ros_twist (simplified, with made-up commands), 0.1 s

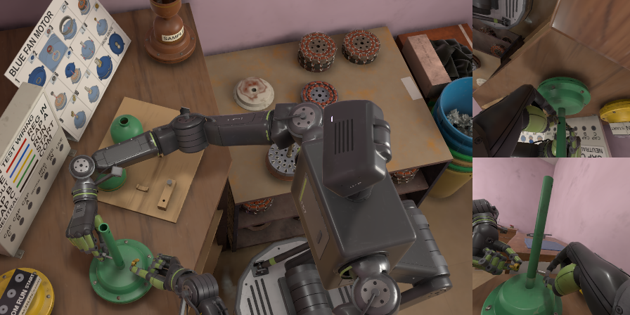R 597 -88 117, -21 72 -66, 43 67 60, 3, tips 15 33 124, 16 57 125, 6 45 62, -10 43 56, -22 41 51. L 522 -33 107, 82 -56 -11, 31 27 91, 0, tips 15 -39 125, 16 -54 126, 7 -43 68, -10 -42 60, -22 -40 55. Base. Camera 431 459 1433, -15 -48 -86, -97 25 3

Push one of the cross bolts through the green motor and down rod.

right_twist: {linear: {x: -0.019, y: 0.010, z: 0.004}, angular: {x: 0.00, y: 0.00, z: 0.00}}
right_gripper: {position: 0.000}
right_thumb: {thumb_x: 0.000, thumb_y: 0.000, thumb_z: 0.000}
right_index: {index_x: 0.000, index_y: 0.000, index_z: 0.000}
right_middle: {middle_x: 0.000, middle_y: 0.000, middle_z: 0.000}
right_ring: {ring_x: 0.000, ring_y: 0.000, ring_z: 0.000}
right_little: {little_x: 0.000, little_y: 0.000, little_z: 0.000}
left_twist: {linear: {x: 0.000, y: 0.000, z: 0.000}, angular: {x: 0.00, y: 0.00, z: 0.00}}
left_gripper: {position: 0.000}
left_thumb: {thumb_x: 0.000, thumb_y: 0.000, thumb_z: 0.000}
left_index: {index_x: 0.000, index_y: 0.000, index_z: 0.000}
left_middle: {middle_x: 0.000, middle_y: 0.000, middle_z: 0.000}
left_ring: {ring_x: 0.000, ring_y: 0.000, ring_z: 0.000}
left_little: {little_x: 0.000, little_y: 0.000, little_z: 0.000}
cmd_vel: {linear: {x: 0.000, y: 0.000}, angular: {z: 0.00}}
